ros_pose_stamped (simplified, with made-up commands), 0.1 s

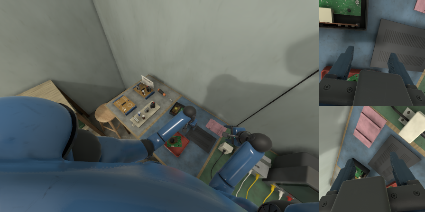R 448 -313 981, 48 10 -87, -82 -29 -49, 72. L 482 -92 880, 13 -20 -97, -37 -92 13, 72. Base. Camera 98 21 1622, 54 17 -83, 30 -95 0
right_pose: {position: {x: 0.4481, y: -0.3128, z: 0.9805}, orientation: {x: -0.785, y: 0.566, z: -0.171, w: 0.186}}
right_gripper: {position: 0.0722}
left_pose: {position: {x: 0.4824, y: -0.0923, z: 0.8800}, orientation: {x: 0.976, y: -0.183, z: 0.085, w: 0.084}}
left_gripper: {position: 0.0717}
base: {forward: 0.0000, left: 0.0000, turn_left: 0.000}

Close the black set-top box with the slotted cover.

right_pose: {position: {x: 0.4237, y: -0.2907, z: 0.9428}, orientation: {x: -0.879, y: 0.436, z: -0.114, w: 0.156}}
left_pose: {position: {x: 0.4523, y: -0.1163, z: 0.8828}, orientation: {x: 0.974, y: -0.201, z: 0.001, w: 0.100}}
base: {forward: 0.0001, left: 0.0000, turn_left: 0.000}
